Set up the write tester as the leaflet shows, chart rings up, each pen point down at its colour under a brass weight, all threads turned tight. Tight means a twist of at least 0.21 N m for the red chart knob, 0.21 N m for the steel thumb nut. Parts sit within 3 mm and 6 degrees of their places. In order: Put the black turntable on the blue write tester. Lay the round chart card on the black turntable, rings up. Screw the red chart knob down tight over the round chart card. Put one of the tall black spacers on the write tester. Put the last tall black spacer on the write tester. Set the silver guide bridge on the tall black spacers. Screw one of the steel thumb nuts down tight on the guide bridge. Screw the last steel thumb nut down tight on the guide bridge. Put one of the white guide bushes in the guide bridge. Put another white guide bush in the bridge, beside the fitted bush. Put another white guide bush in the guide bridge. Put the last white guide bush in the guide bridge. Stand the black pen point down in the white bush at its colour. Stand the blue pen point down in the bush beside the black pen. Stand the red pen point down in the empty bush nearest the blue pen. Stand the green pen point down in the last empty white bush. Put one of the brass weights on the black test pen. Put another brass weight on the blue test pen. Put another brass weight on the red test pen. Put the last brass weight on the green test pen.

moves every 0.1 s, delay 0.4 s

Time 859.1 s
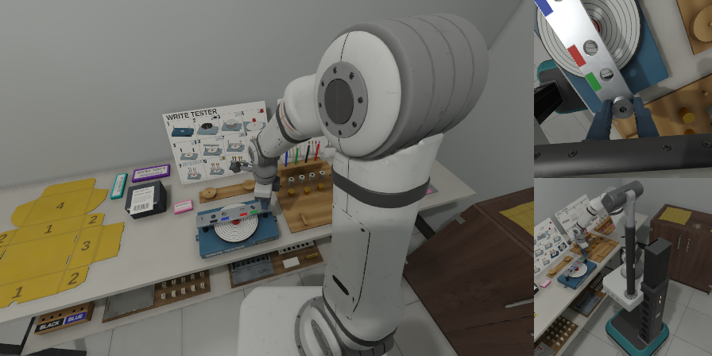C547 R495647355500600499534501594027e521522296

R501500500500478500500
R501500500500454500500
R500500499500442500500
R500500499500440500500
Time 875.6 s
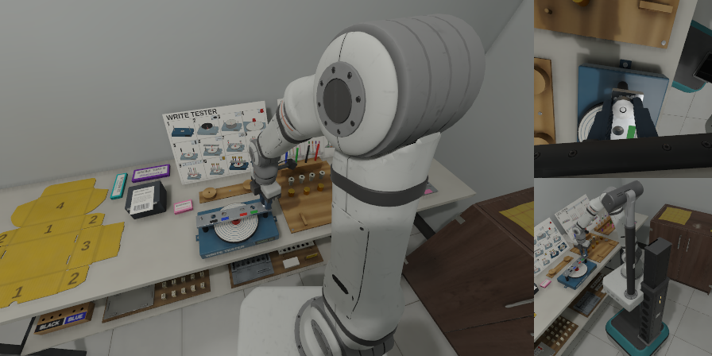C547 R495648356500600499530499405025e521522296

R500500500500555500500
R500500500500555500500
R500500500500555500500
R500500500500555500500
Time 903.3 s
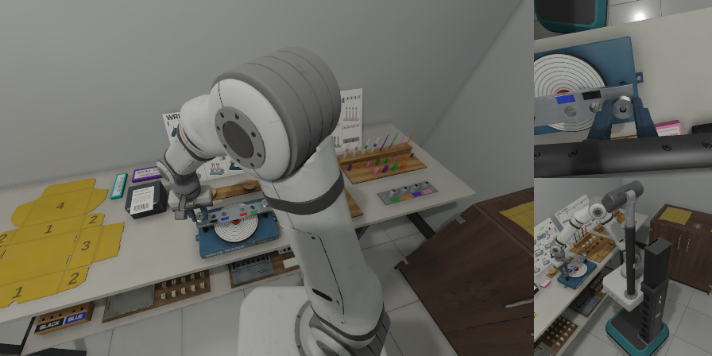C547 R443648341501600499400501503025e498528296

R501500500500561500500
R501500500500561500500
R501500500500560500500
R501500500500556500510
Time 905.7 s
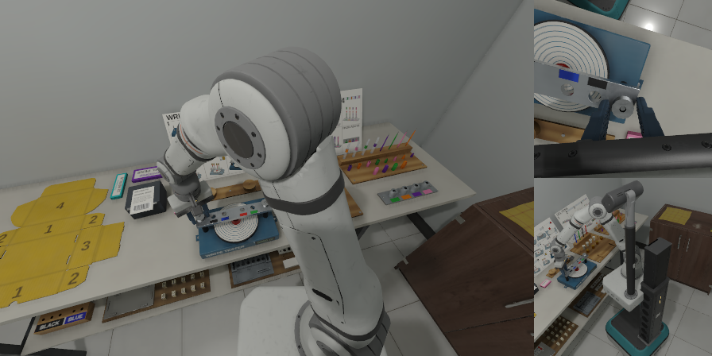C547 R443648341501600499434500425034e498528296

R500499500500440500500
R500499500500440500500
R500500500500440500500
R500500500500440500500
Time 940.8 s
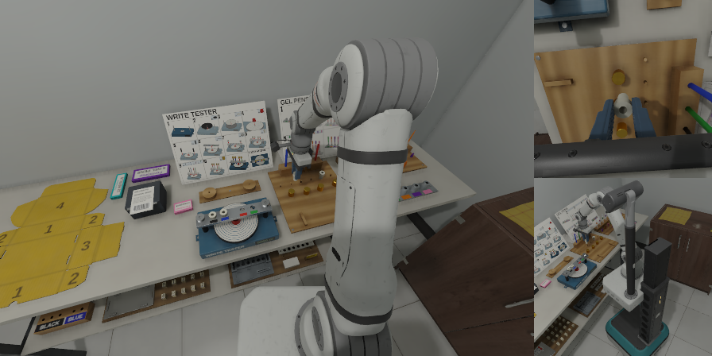C547 R519646385500600500473500596022e528528313

R453486460
R453491461
R456495463
R466498471
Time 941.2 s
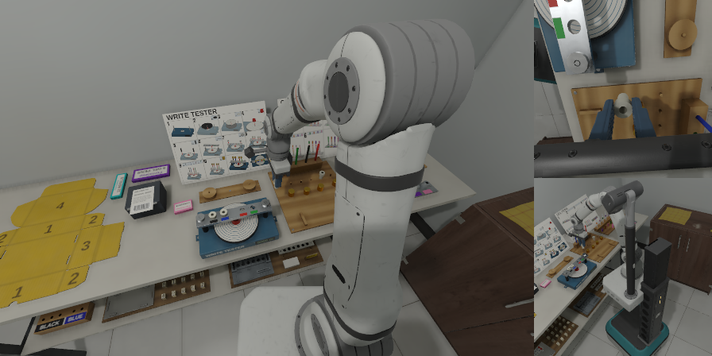C547 R500639369501600500473501596022e523523298

R477499481
R488500491
hold
hold
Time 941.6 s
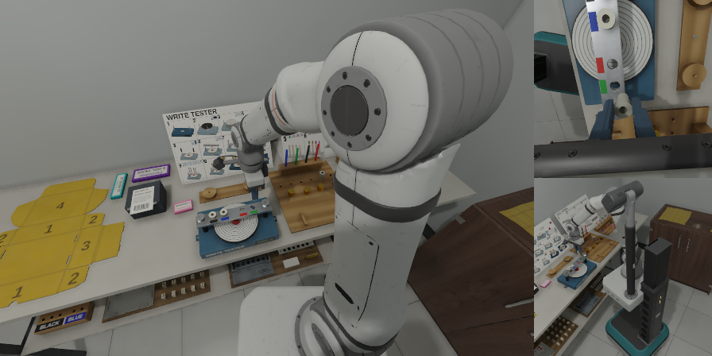C547 R482636354501600500473501596022e521521290

hold
hold
hold
R500500500
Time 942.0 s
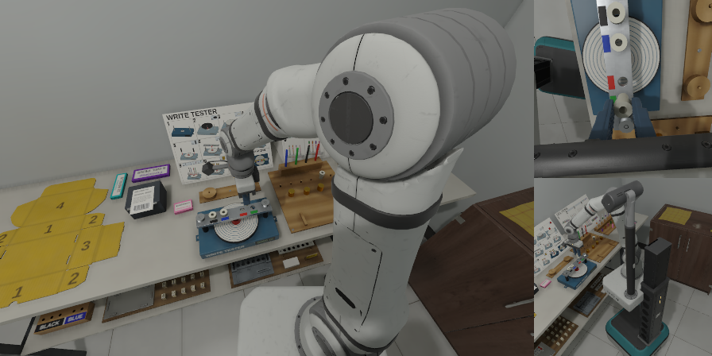C547 R479636351500600499473501596022e520521289

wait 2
R492504498
R486508497
R488514497
R495517499
R499517499
R500515500
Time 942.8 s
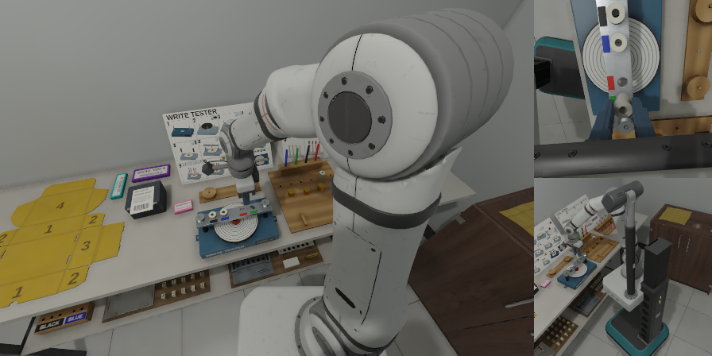C547 R477637351500600499473501596022e518521290

R499514499
R500515499
R500510499
hold
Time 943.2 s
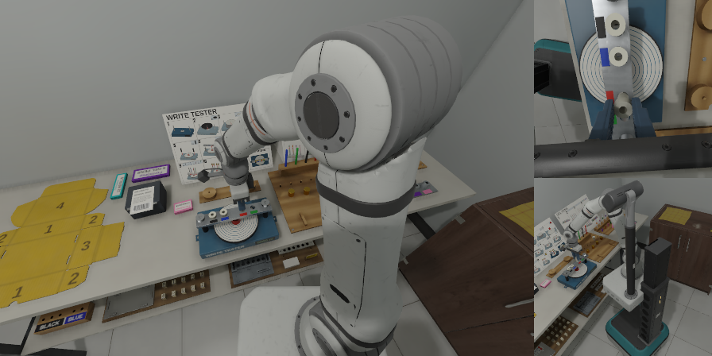C547 R475644350501600499473501596022e515523294

hold
R499500500500500500513
hold
hold
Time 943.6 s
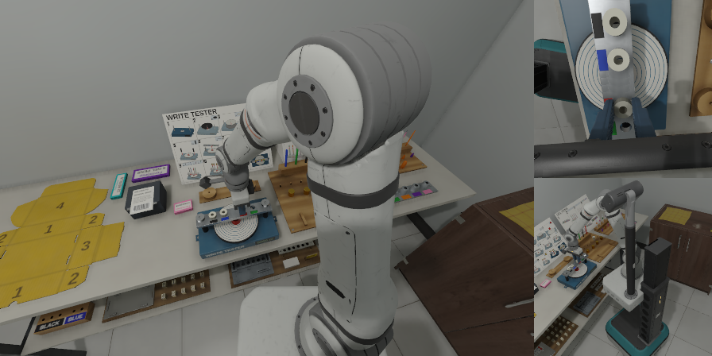C547 R475648350501600499473501596022e513524296

R500500500
hold
hold
hold
R503490502
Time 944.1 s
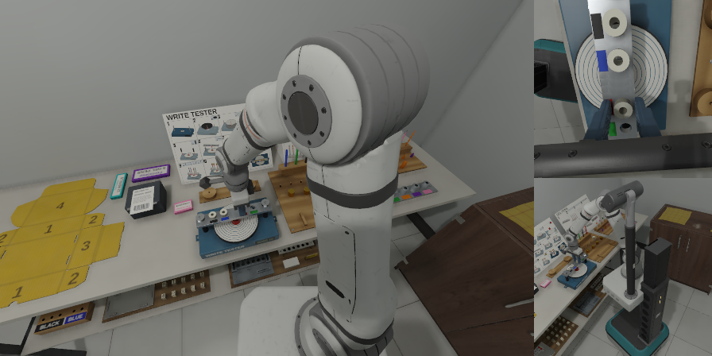C547 R475648350501600499473501596035e513524296

R509481506
R524482518
R540490530
R551497538
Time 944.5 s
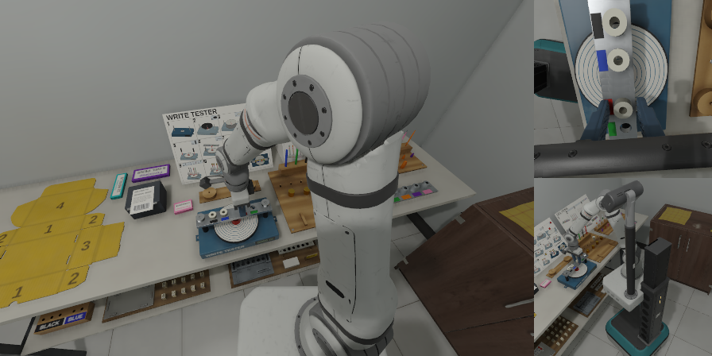C547 R475648350501600499473501596035e514523295

R554501539
R554506539
R554510540
R554514540
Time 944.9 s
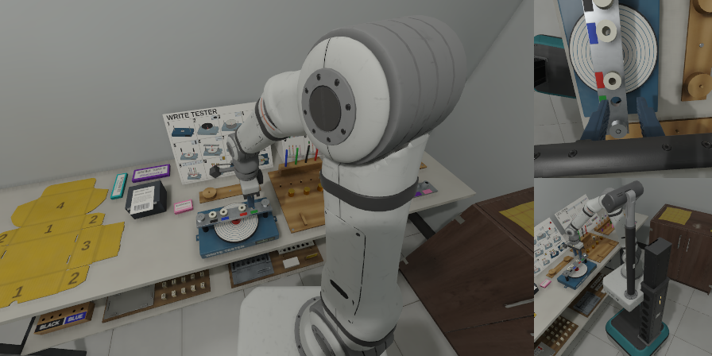C547 R487642359500600499473501596035e520523297

R553516539
R552517539
R553517539
R553517539
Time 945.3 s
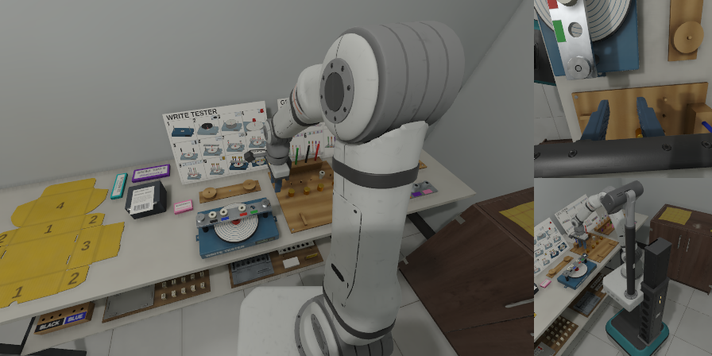C547 R510645375499600499473501596035e526526308

R553517539
R551517539
R548516536
R538512528
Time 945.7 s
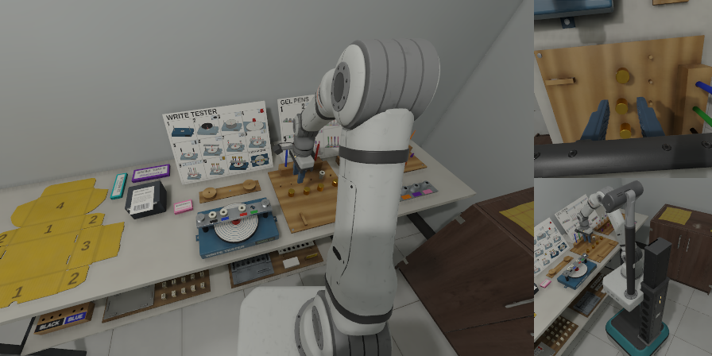C547 R532652391499600499473501596035e534534322

R526508519
R513504510
hold
hold
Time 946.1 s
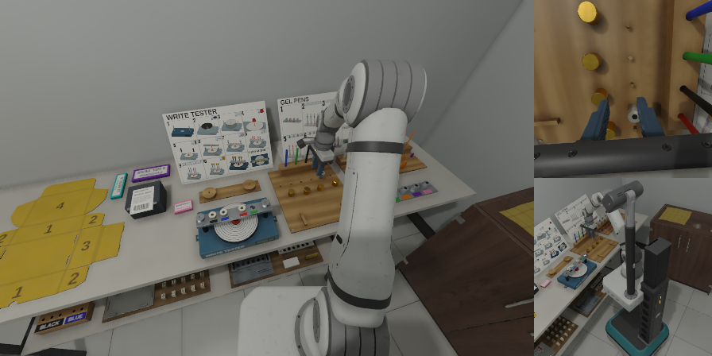C547 R552659407499600499473501596035e543544334

R499500500
hold
hold
R500508500
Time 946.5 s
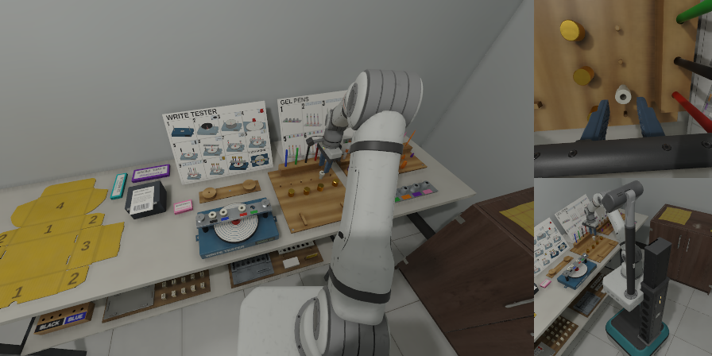C547 R557660410500600499473501596035e545546336

R500517500
R500522500
R500519500
R500511500
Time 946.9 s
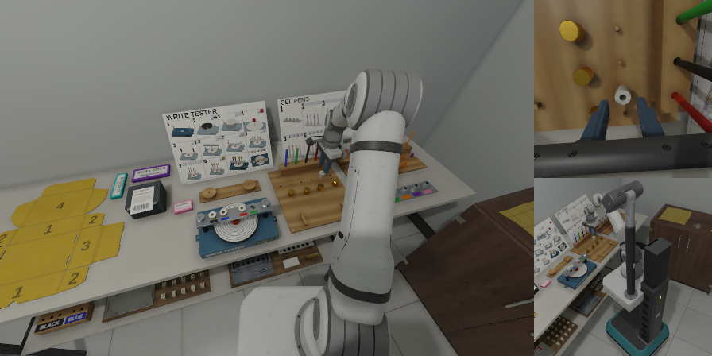C547 R557661411500600499473501596035e545546337

R500504500
hold
R500500499500500500483
hold
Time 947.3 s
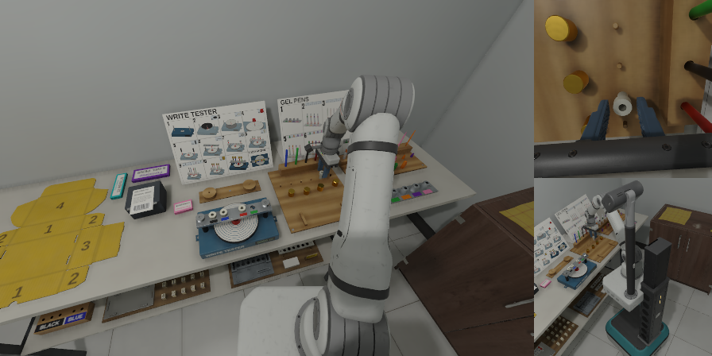C547 R557669410500600499473501596035e546550340

R500499500
hold
hold
hold
hold
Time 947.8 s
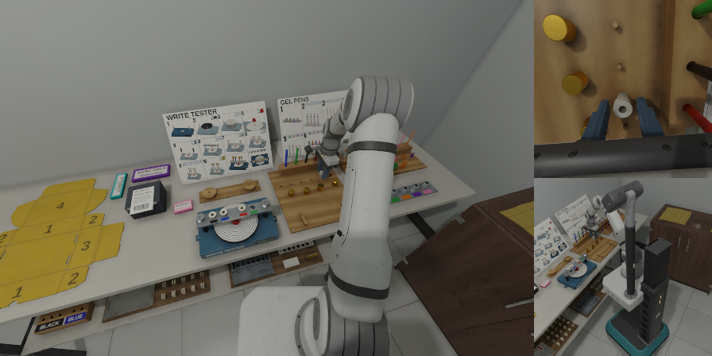C547 R557669410500600499473501596026e546550340

R500500500500500500494
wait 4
R499490499
R497479498
R490468491
R481464483
R468468473
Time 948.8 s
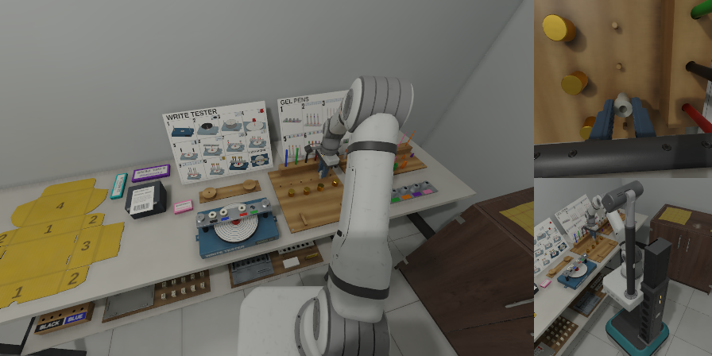C547 R557669410500600499473501596022e546549339

R458476465
R452481461
R451482460
R452483460
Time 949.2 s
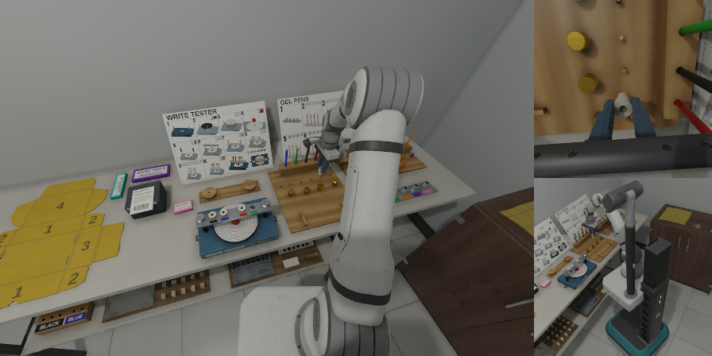C547 R551656406500600500473500596022e541539330

R452483460
R452483460
R451482460
R451483460
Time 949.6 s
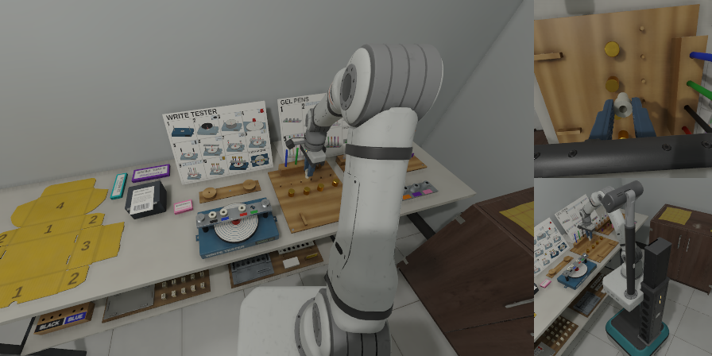C547 R532648390500600500473500596022e532529315

R451484460
R452488461
R455493463
R465497471
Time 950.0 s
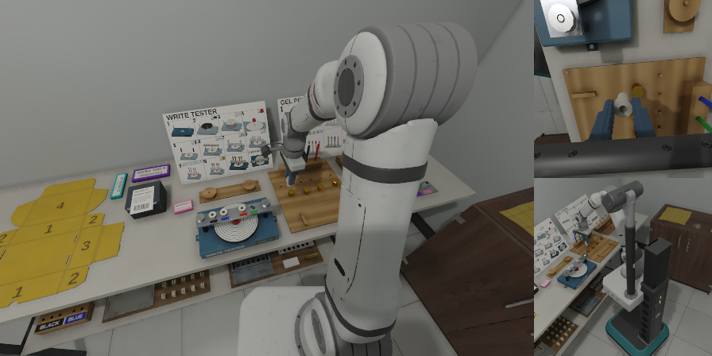C547 R511640373501600500473501596022e526523299

R476500481
R487500491
hold
hold
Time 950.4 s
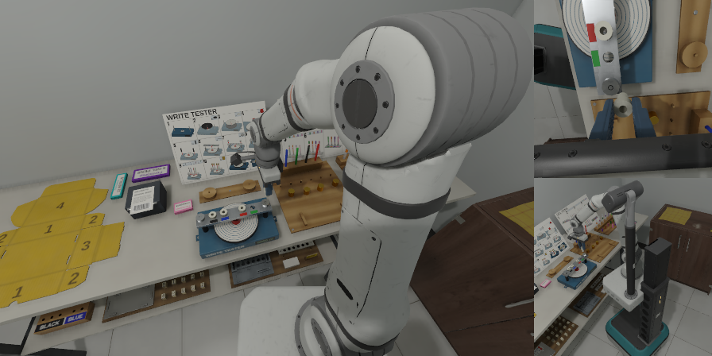C547 R492636357501600499473501596022e523520289

hold
hold
hold
hold
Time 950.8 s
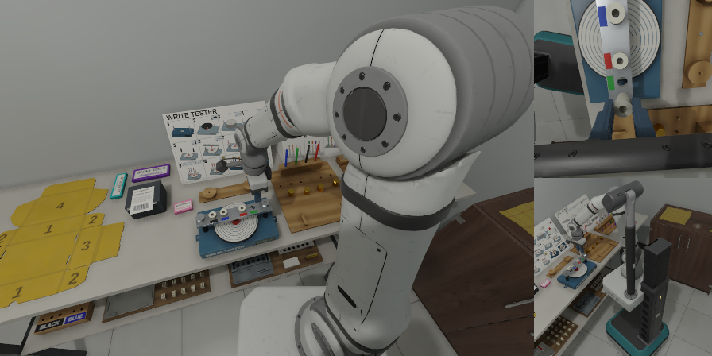C547 R488636354500600499473501596022e523520288

R493504498
R487509497
R489514497
R495517499500500501500
R500517499
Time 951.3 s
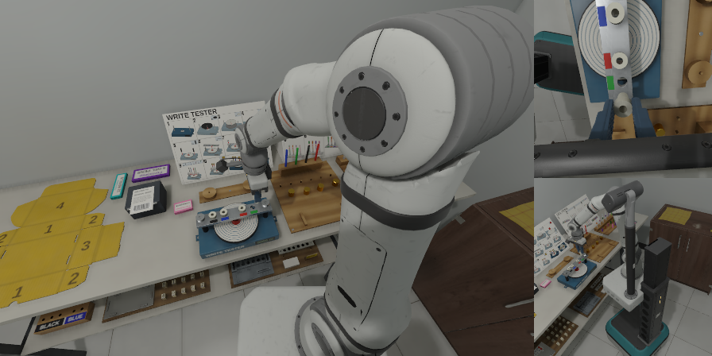C547 R487636354500600499473501596022e522520289

R500514500
R500514499
R500514499
R500509500
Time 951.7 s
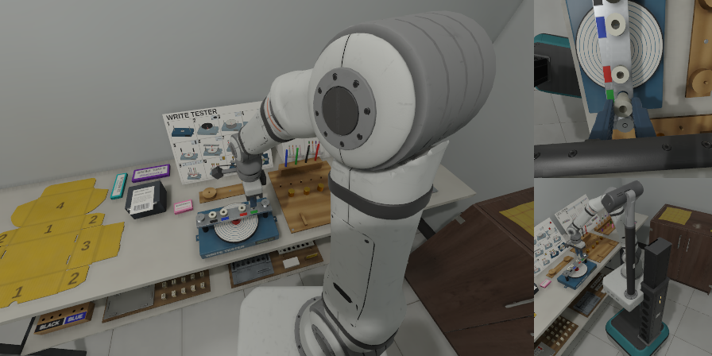C547 R484643353500600499473501596022e519522293

R500503500
hold
hold
R500500500500500500513
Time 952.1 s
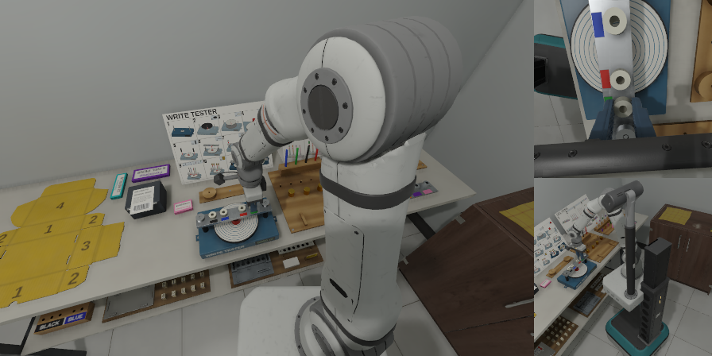C547 R484648352500600499473501596022e517523296

hold
hold
hold
hold
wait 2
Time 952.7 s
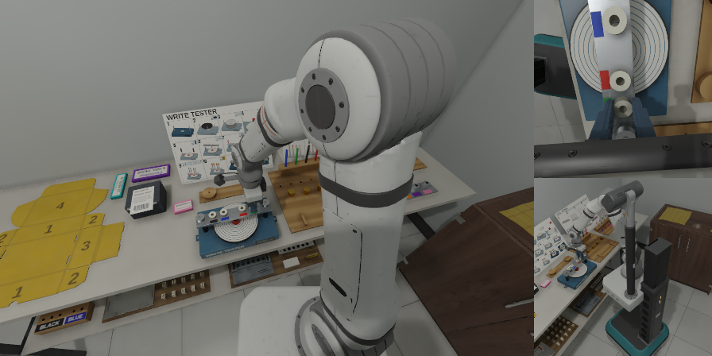C547 R484648352500600499473501596030e517523296

hold
R501491501
R504483505500500500491
R515481519
R526486533
R533491544
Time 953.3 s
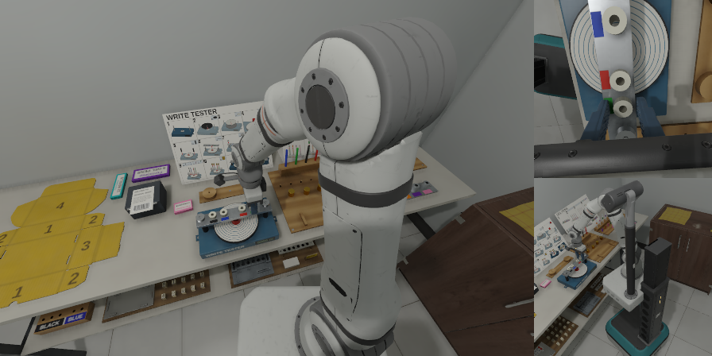C547 R484647353500600499473501596035e518523295

R536494547
R538495548
R538495549
R538495549
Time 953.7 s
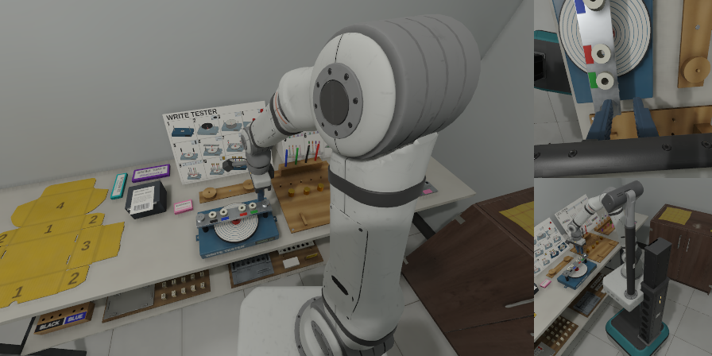C547 R493641365499600499473501596026e521523298

R538496549
R538496549
R538496549
R537495548
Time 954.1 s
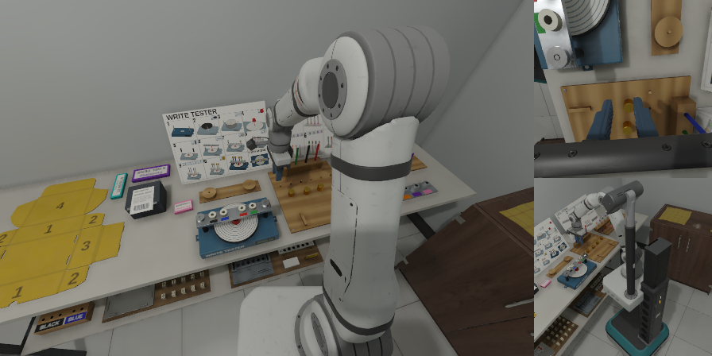C547 R509639385499600499473501596026e525527310

R537495548
R536495547
R534496543
R526497533
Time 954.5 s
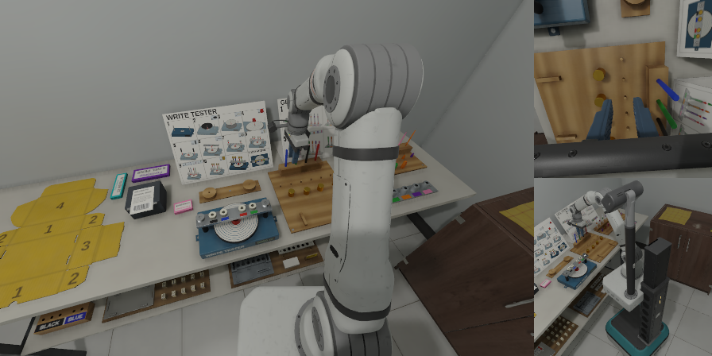C547 R525637405499600499473501596026e531534323

R517498522
R508498511
hold
hold
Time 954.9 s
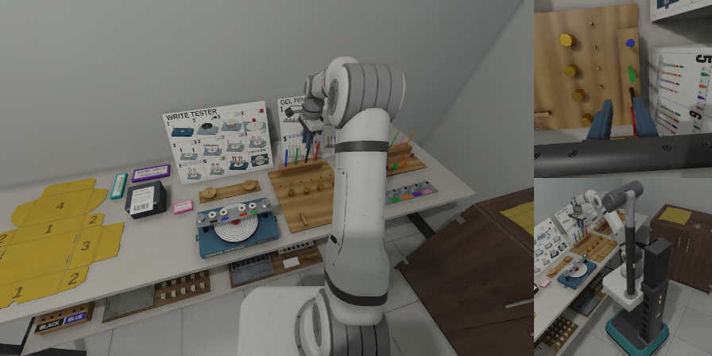C547 R539636423499600499473501596026e536544335

R500500499500501499500
hold
R499500500500500500500
R499501500
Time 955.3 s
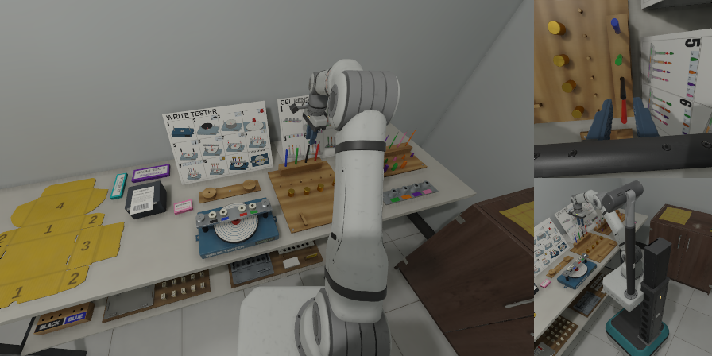C547 R541635426499600499473501596026e537546338

R500507500
R500515501
R500520501
R499521500
R499520499
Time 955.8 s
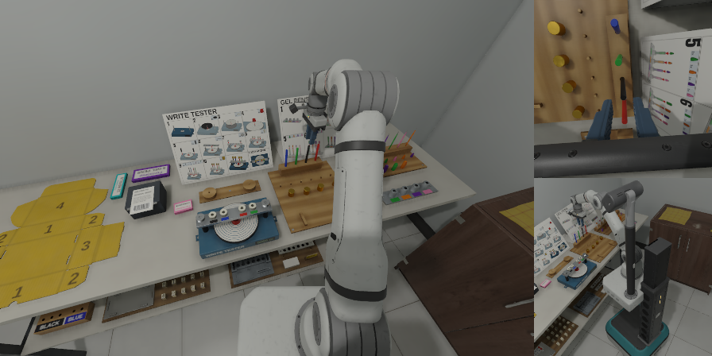C547 R541636426500600499474501596026e537547338

R500517500
R500510500
hold
hold
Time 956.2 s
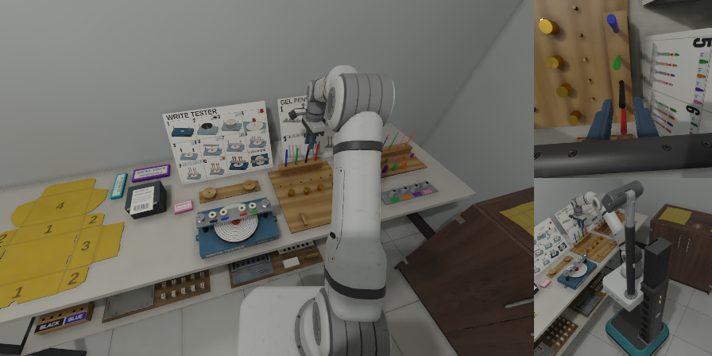C547 R540644426499600499474501596026e537549341

R500500500500500500481
hold
hold
hold
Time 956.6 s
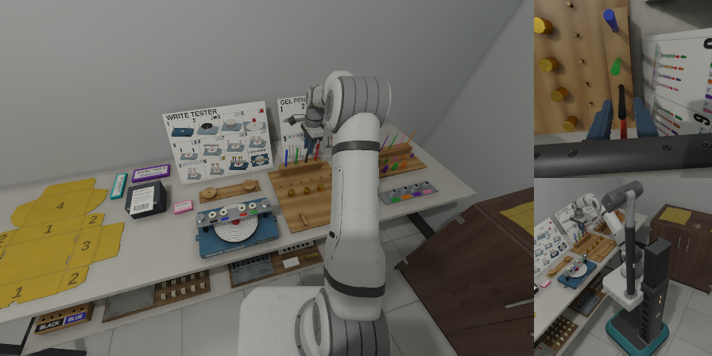C547 R540648426500600499474501596026e537550341

R500499500
hold
R500499501501500500497
hold
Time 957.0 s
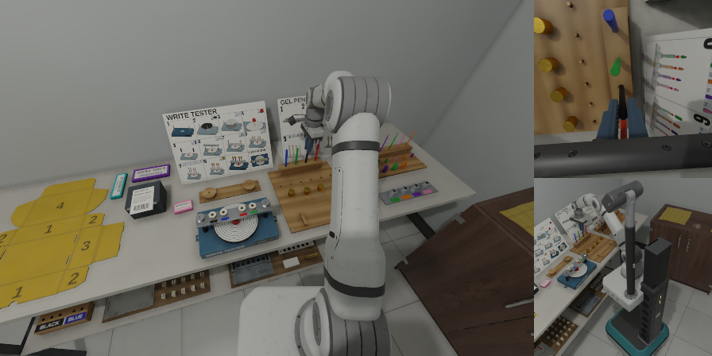C547 R540648426500600499474501596009e537550342

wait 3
R500490500
R500478500
R498464498
R494458495
R483462484
